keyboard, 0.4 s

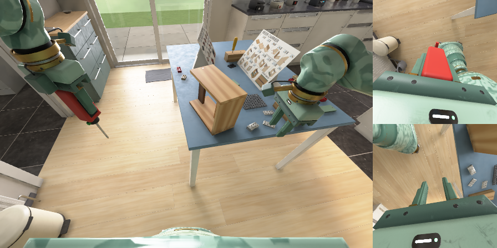R 284 341 272, 1 100 0, -6 0 100, 37. L -273 255 272, 2 100 1, 96 -2 -26, 42. Base. Head 0 50. Camera 632, 0 77 64, 100 0 0

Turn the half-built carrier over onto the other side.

L> x10 B 7 79 -8.9
